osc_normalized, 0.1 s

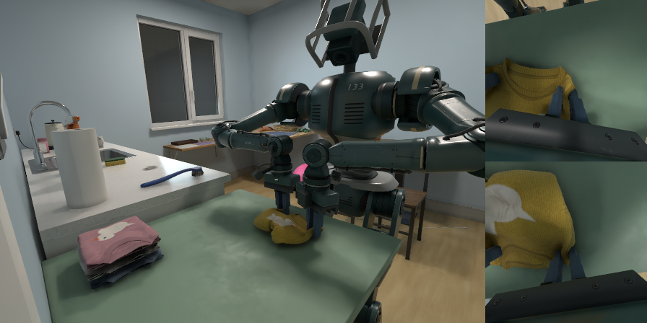R 337 -56 854, 1 6 -100, -5 -100 -6, 14. L 382 78 856, -1 -4 -100, 37 93 -4, 14. Base. Camera 897 369 1182, -66 -71 -23, -72 69 -5

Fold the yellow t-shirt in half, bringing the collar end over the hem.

[0.004, 0.001, -0.005, 0.000, 0.000, 0.000, 0.75, 0.000, 0.000, 0.000, 0.000, 0.000, 0.000, 0.75, 0.000, 0.000, 0.000]
